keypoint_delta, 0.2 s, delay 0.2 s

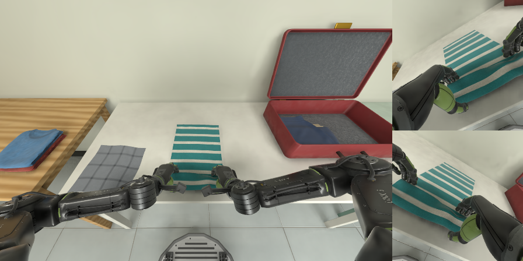R 80 578 253, -20 98 9, 1 -9 100, 57, tips 15 11 124, 21 83 125, 4 83 126, -13 83 122, -28 86 109. L -92 579 262, 20 98 8, -1 9 -100, 67, tips 15 -6 124, 21 -88 126, 4 -88 125, -13 -88 122, -28 -89 109. Base. Head 0 46. Camera 624, 0 72 70, 100 0 0

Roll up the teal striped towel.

R500522497500500509499500494t500508499i500496500m500498499r500496500l500495500 L500521498500500507500500497t500494500i500502500m500501500r500505500l500503500 E500500
